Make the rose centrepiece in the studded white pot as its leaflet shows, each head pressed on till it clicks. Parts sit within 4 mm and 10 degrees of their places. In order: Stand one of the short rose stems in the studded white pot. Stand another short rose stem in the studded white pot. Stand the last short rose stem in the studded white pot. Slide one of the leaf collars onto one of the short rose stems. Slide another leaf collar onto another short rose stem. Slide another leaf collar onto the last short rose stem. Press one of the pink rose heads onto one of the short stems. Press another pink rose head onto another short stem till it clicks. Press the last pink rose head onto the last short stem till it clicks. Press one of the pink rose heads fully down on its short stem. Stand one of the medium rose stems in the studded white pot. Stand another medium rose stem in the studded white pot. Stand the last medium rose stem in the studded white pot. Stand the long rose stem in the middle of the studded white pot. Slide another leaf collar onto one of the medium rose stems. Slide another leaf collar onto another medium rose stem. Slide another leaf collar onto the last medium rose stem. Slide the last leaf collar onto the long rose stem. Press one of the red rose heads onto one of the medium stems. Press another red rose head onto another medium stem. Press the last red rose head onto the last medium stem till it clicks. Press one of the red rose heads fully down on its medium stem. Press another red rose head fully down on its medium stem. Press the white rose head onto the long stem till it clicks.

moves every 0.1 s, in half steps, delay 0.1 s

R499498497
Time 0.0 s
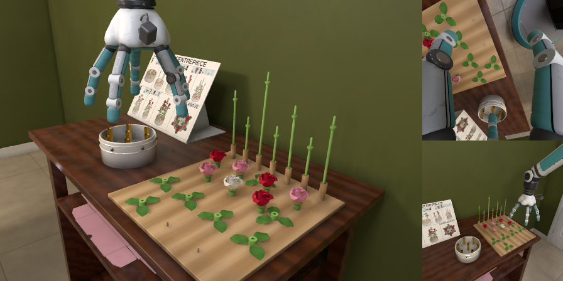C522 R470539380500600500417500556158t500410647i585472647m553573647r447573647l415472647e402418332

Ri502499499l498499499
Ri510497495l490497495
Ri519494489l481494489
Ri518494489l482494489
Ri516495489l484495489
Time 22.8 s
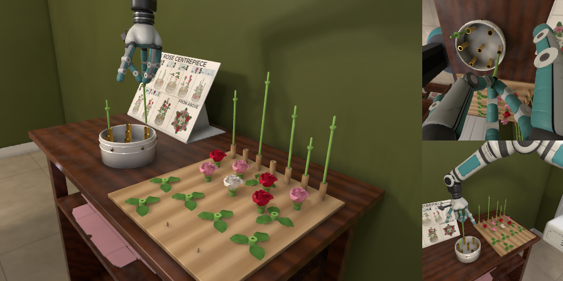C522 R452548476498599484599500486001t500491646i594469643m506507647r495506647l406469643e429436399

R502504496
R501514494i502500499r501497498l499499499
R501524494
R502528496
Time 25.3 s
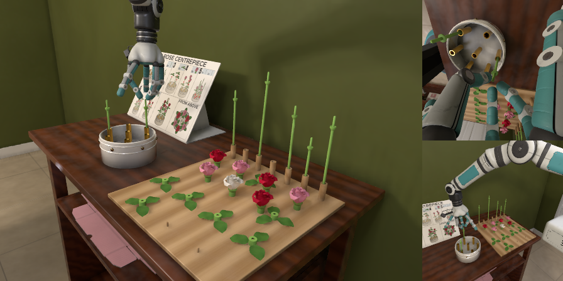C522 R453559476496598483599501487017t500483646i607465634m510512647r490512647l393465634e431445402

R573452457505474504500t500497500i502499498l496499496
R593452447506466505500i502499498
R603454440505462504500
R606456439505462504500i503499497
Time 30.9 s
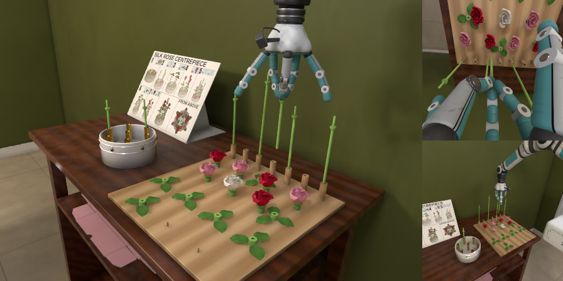C522 R535542425501600500509500600000t500493647i597469642m505506648r493508647l407470643e465424369

R372490533499468502500
R372492533501466503500
R372492533501466503500
R373494531499468502500
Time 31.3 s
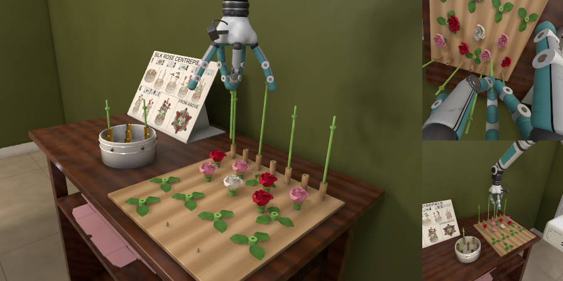C522 R506540433500600500483500599000t500493647i596469642m505506648r493508647l411471645e451413372

R373494531500468500500
R371494530500468500500
R373494531499468502500
R372500533501468503500
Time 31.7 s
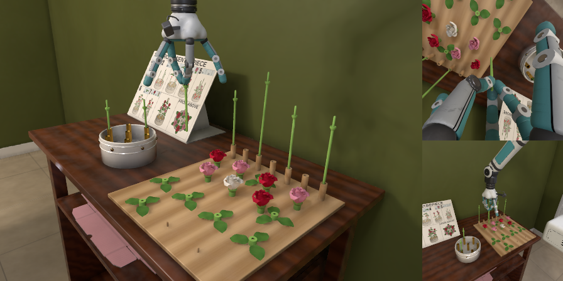C522 R477539440501600500459501591000t500493647i596469642m505506648r493508647l411471645e437407375

R375506532501468503500
R383514529499470502500
R398524525499472502500
R429532515502482501500
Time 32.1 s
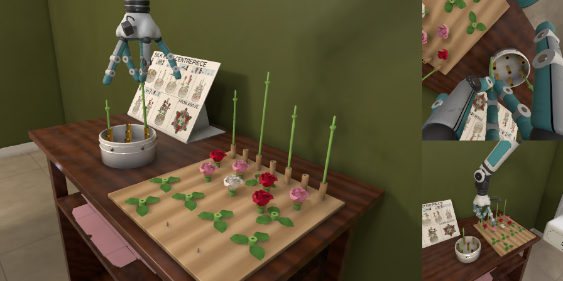C522 R453541447501600499441501581000t500493647i596469643m505506648r493508647l411471645e428407378

R463534507502492501500
R487522500501496503500
hold
hold
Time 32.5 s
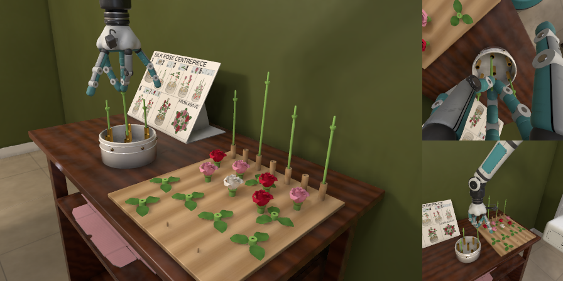C522 R443548450500600500433500575000t500493647i596469643m505506648r493508647l411471645e425410383

hold
hold
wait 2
R502498496
hold
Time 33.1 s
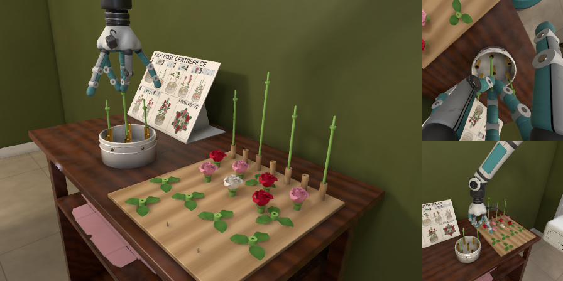C522 R443548449500600500434500575000t500493647i596469643m505506648r493508647l411471645e425410383

hold
hold
R496510498
R496520500t500506497m494493495r503494497
R498526499
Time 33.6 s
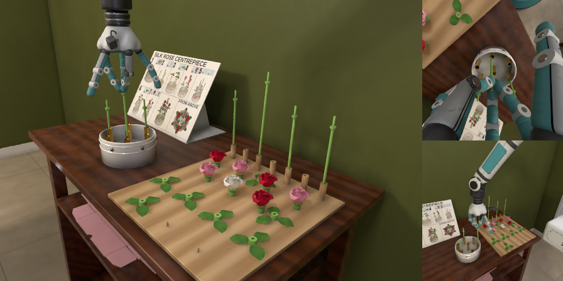C522 R443549449500600500434500575000t500493647i596469643m505506648r493508647l411471645e425410383

R501530498502500501500
R504544495503500504500
R507552494502500505500
R504546495
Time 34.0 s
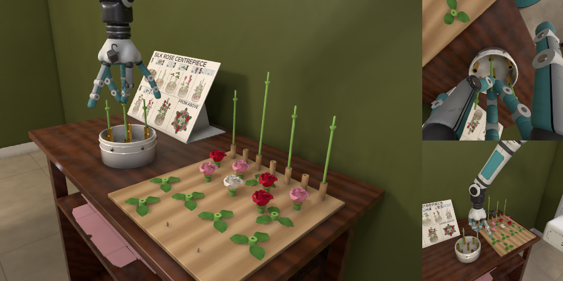C522 R443557450498600501434499575000t500493647i596469643m504505648r493508647l411471645e426415387

R501532498
R499514497
hold
hold
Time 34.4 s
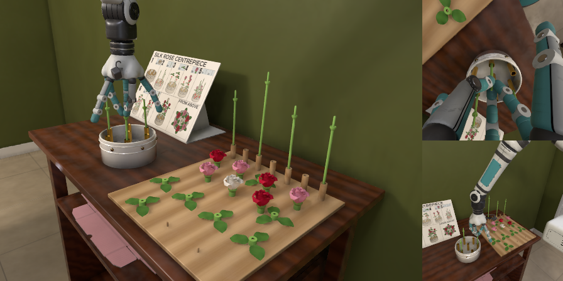C522 R443565450497600500434498575000t500493647i596469643m504505648r493508647l411471645e428420390

hold
Rt499505497m496495496r503497497
Rt500502499m498498499r501499499
Rt500499500m500501499r499500500
Rm501501499r499500500
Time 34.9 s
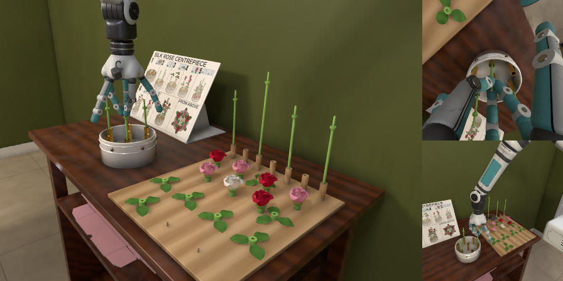C522 R443565450497600501434498575001t500493647i596469643m505506648r493508647l411471645e428420390

Rt500499500r499501500
Rt500499500m501501500
Rt500497500m502503500r498503500
R499486497r499502500
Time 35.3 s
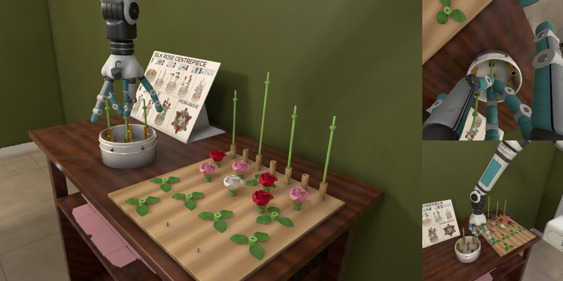C522 R443565450497600501434498575005t500491647i596469643m506507647r491509647l411471645e428420390

R499466497t500494500i507498495m504506500r498505500l490497495
R510456489500496500500t500492500i512496491m505507500r497507500l487496492
R523462473500488500500t500490500i512496491m506509500r495509500l487496492
R544490459501480498500t500489500i510497492m506509500r494509500l489496492
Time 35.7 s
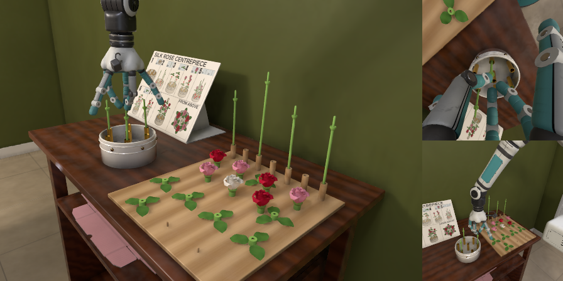C522 R445558448497600501432497573019t500483647i604467637m510513647r489515647l401468640e428415386

R561528445501472498500i506498494m505508500r495507500l489496491
R570558436499468497500i504498496l491497493
R571572434499466497500r500501500
R567576437501468498500m501501500
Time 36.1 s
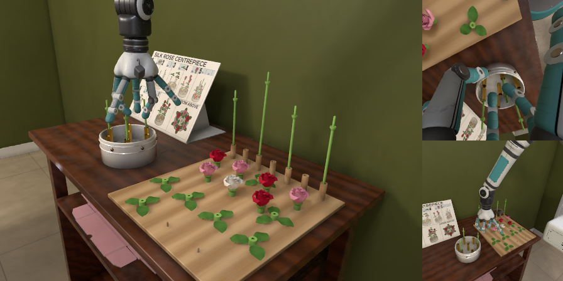C522 R459566436498600500417498556038t500474647i611464630m515522647r483523647l389463630e438419385

R566580440502470496500i501500499l499500499
R559582446500472496500
R545580455499478497500
R530568470501486498500
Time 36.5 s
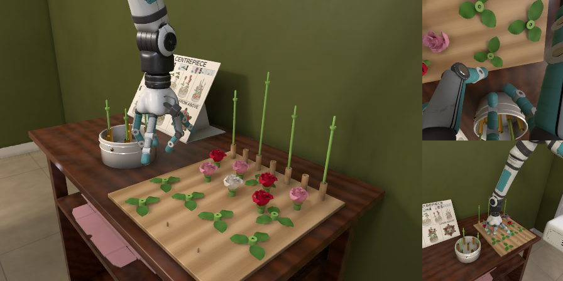C522 R472584424499600500407499536038t500474647i613463629m516522647r484522647l389464631e451431387

R517550483501492498500
R506530492
hold
hold
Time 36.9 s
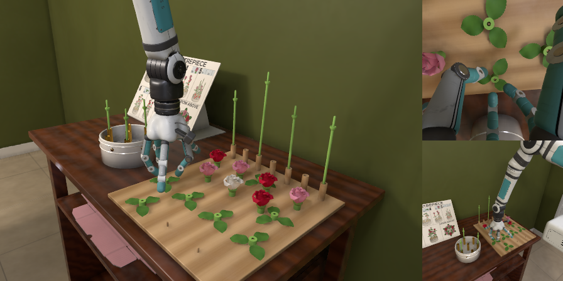C522 R476594421500600500405500531038t500474647i613463629m516522647r484522647l389464631e454437388

hold
R499498497
R499508497t500505500m498496500r502497500
R500524500t500506500m497495500r503496500
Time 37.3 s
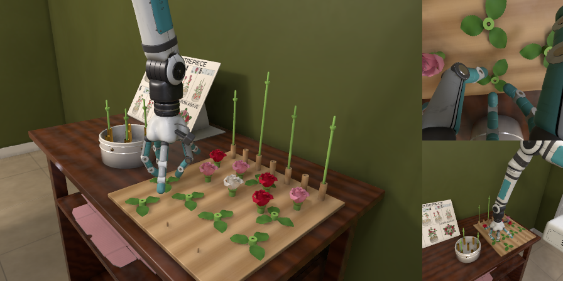C522 R476594421500600500405500532038t500474647i613463629m516522647r484522647l389464631e454437388

R500532500t500507500m497495500r503496500
R501526498t500507500m496495500r503495500
R499514497t500507500m496495500r503495500
R501504498t500507499m496495499r502498499
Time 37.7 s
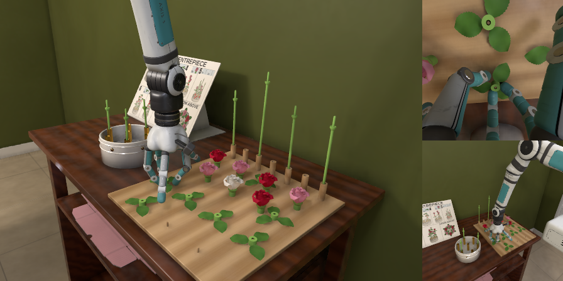C522 R476601421500600500405500532022t500484647i613463629m512516648r487517647l389464631e455443390

Rt500507499m499500499r500500499
Rt500506499
Rt500505500
Rt500505500
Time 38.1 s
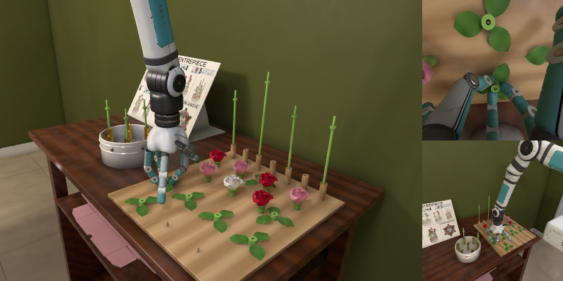C522 R476601421500600500405500532018t500492647i613463629m513516647r487517647l389464631e455443390

Rr501500500
Rt500502498i499500501m497497498r502498499l499500499
Rt500504496i496501504m495494497r504495497l502501502
Ri494502505m495495497l505502504
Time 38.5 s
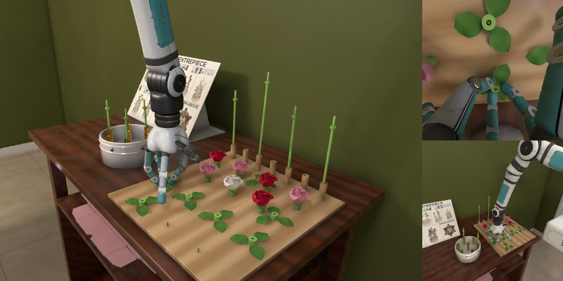C522 R476601421500600500405500532016t500494646i612463629m512516647r487517646l389464631e455443390

R499498497t500503498i494502505m495495497r504496498l506502505
Ri494502505l506502505
Ri494502505l506502505
Ri494502504l506502504
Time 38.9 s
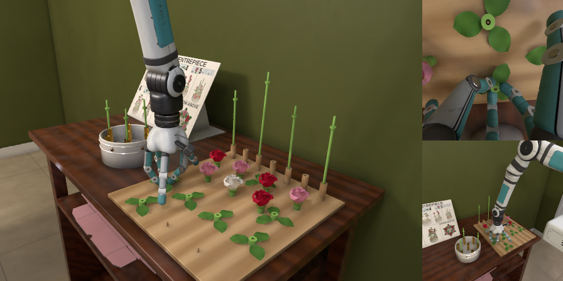C522 R476601421500600500405500532014t500495645i605466636m512515647r488516646l396467637e455443390

Ri494502504l503501502
Ri494502504
Ri493502504l503501502
R501494498i493502504
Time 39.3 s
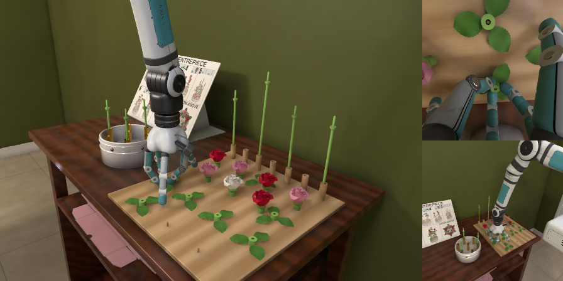C522 R476601421500600500405500532014t500495645i597468641m512515646r488516646l400468640e455443390

R501488498
R501482498t500502499i496501502
R499478497
R499470497
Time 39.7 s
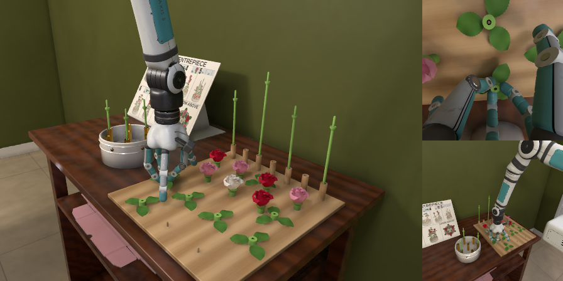C522 R476598422500600500405500532014t500494645i591470644m512515646r488515646l403469642e454441390

R499462497
R496442503
R490420507
R482402516
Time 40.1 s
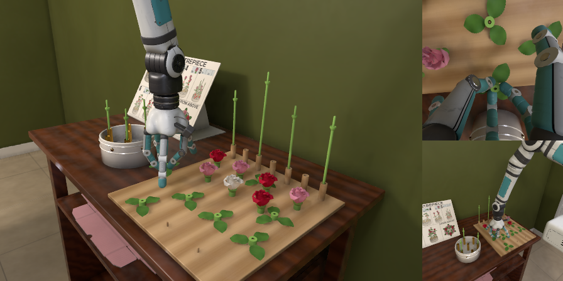C522 R475588422500600500405500532014t500494645i591470644m512515646r488515646l403469642e452434388

R470396526
R457400540t500504498i499501501m495494497r505496497l501500500
R445410552t500505497
R435426562r505495497l502500501
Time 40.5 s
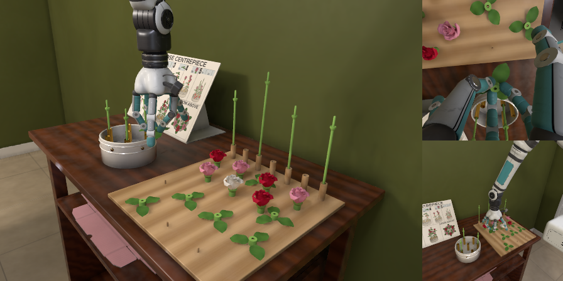C522 R465564431500600500405500532013t500494646i590471645m512514646r488515646l404469642e439415382

R428442570501500503500m494494496l503501502
R421456574l504501502
R418466576l502501501
R417474578501500503500t500504498m495495497r504497498
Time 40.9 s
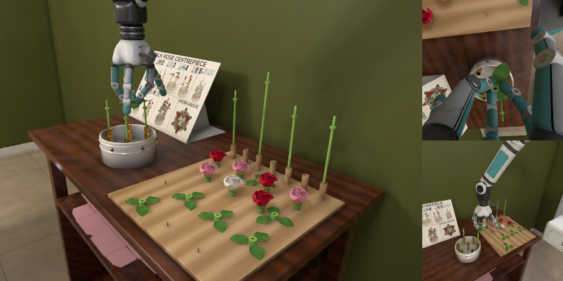C522 R451554446500600500405500532013t500494645i590471645m512514646r488515646l408470644e431413383

R416480580500500504500t500503499m495496497l501501500
R421490575
R429506566t500503498m496496497r504498498l502500500
R447518548
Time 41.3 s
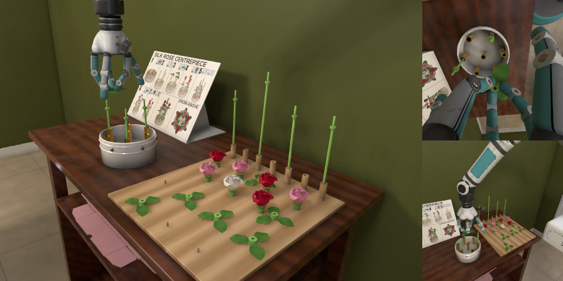C522 R432551464498600500405498532014t500494646i590471645m512514646r488515646l409471644e421417390

R470526526
R489522510
hold
hold
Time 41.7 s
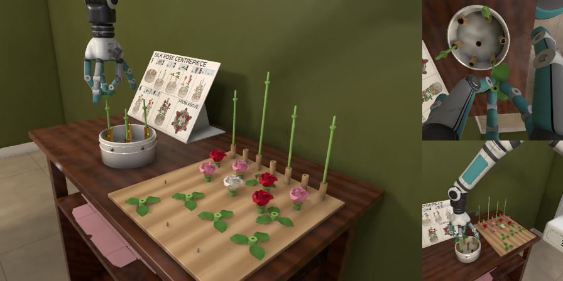C522 R427557470498600500405498532014t500493646i590471645m512514646r488515646l410470644e418424395

R500498496502500501500
hold
hold
R501508498500506500500i501500499
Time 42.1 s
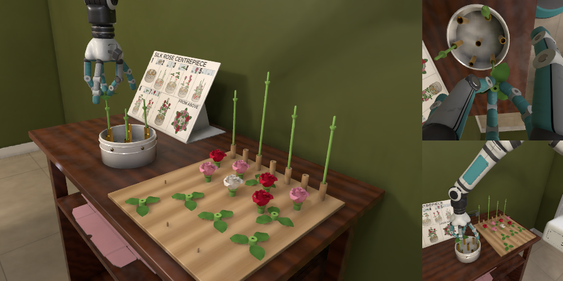C522 R426557469498600501405498532014t500493646i590471645m512514646r488515646l410470644e418424395

R501520498500512500500
R501526498
R499526497
R500524496
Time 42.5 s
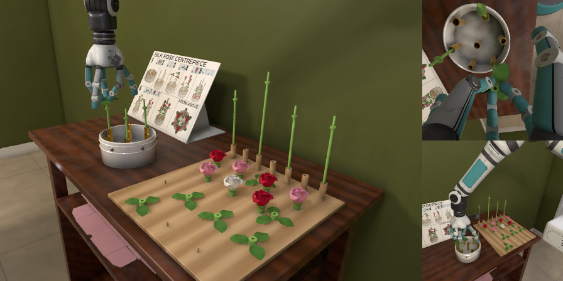C522 R427562470498600500407498537014t500493646i591471644m512514646r488515646l410470644e418427397

R499522497
R499514497
hold
hold
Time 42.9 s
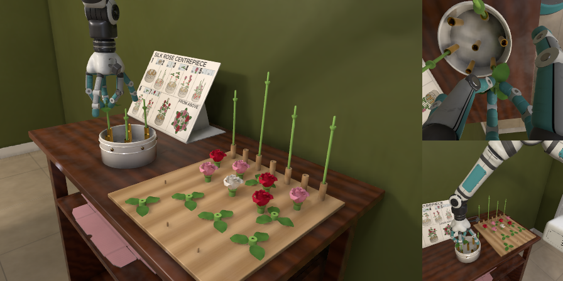C522 R426566470498600501407498537014t500494646i591471644m512514646r488515646l410470644e418430398

hold
R501496498t500502499m496497498r502498499
Rt500501500m499499500r501499500
Rt500499500m500501500r500501500
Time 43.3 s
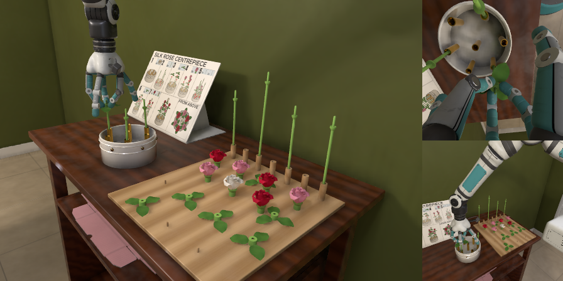C522 R427566470498600501407498536014t500493646i591471644m512514646r487515646l410470644e418429398

Rm500501500r500501500
Rm501501499
Rt500499500r499501500
Rt500496500i501500499m502503500r498503500l499500499
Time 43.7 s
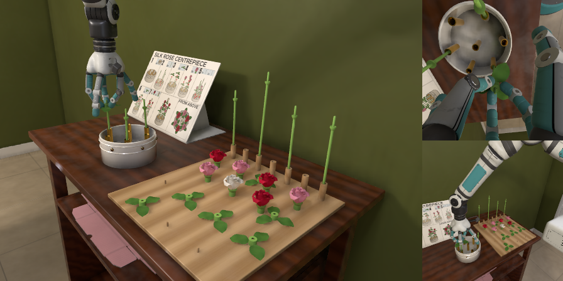C522 R427566470498600501407498536017t500492646i591471644m514515646r487516646l410470644e418429398

Rt500490500i508497496m503506500r496506500l491497496
Rt500489500i515495491m501504500r498504500l488496493
R500490496i515495490m500502500l484495490
R500480496t500493501i512496491m501503501r498504501l488496491
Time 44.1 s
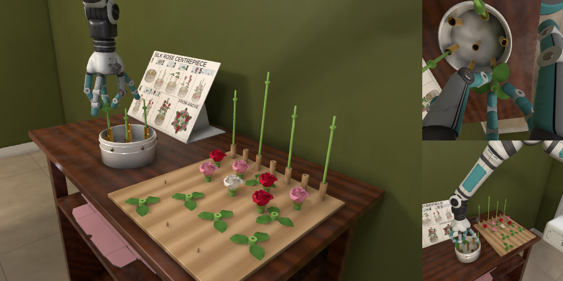C522 R427565469498600501407498536031t500481646i603467637m515520646r484520646l398467638e418429398

R501466498t500492501i509497493m503506501r497506501l491497493
R499458497i506498495m503505500r497505500l494498495
R505454485m501502500r499502500
R515458467l497499498
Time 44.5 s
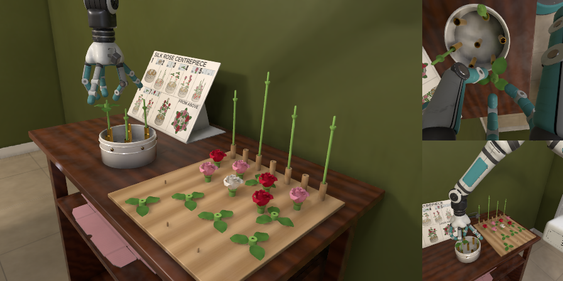C522 R427557468498600501407498536043t500474647i612464630m518524646r481525647l388463630e418423395

R532472442i502499498m499498500r501499500
R544492415500498500500m498498500r502498500
R552508398r502497500
R554520395498498499500i501500499m499499500
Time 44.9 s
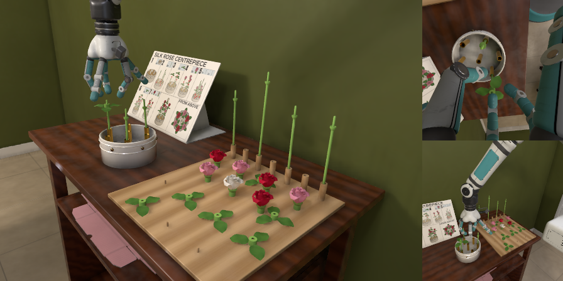C522 R436555452498600501407497536040t500473647i613463629m516522647r483524647l389464631e423414387

R555528396499496497500l498500498
R555530398
R553534397498498499500
R553536397498498499500l497499497
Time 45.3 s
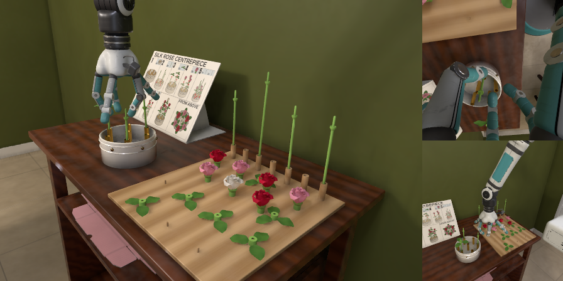C522 R448562429498600501406498534039t500473647i613464629m516522646r484522647l389464631e431411381

R552542398499498497500
R550550402
R547560409499498497500
R544570415l498499498
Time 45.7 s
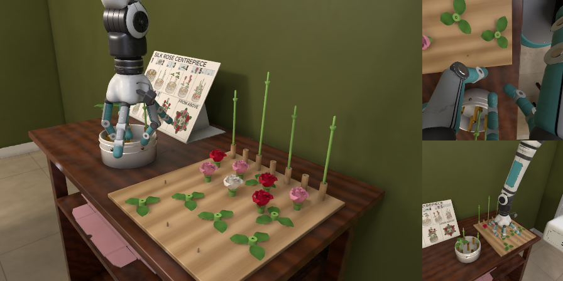C522 R460573408499600500405499532038t500473647i613464629m516522646r484522647l388464630e443414379

R535576430
R524580449
R514570469l500500499
R507550486501498498500
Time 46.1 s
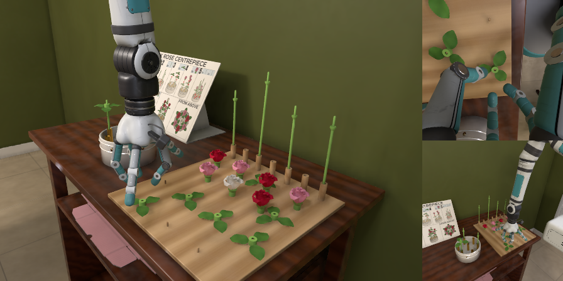C522 R466591397500600500405500532038t500473647i613464629m516522646r484522647l387463629e455428382

R501528494
hold
Rl498499498
Rl498499498
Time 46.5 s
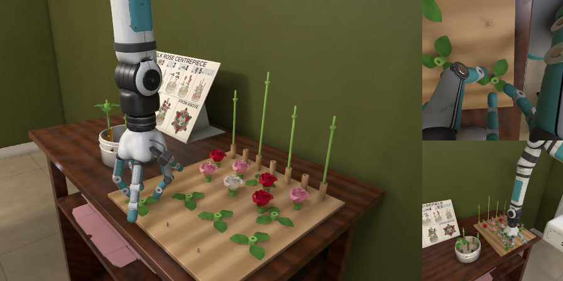C522 R466594396500600500405500531038t500473647i613464629m516522646r484522647l391465633e456431383

Rt500501500l496499496
R501510498t500504500m498497500r503497500l496499496
R503526499499502502500t500505500m497496500r503496500
R500530500t500505500m497496500r503496500
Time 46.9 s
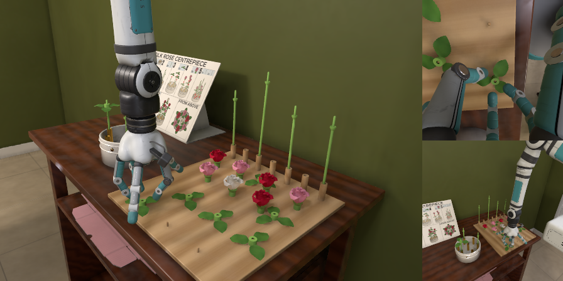C522 R466597396500600500405500532033t500477647i613464629m514520647r485520647l391465633e457434384

R500524500t500505500m497496500r503496500
R499514497t500505500m497496500r503496500
Rt500506500m497496500r503495500
Rt500506500m499500500r501500500
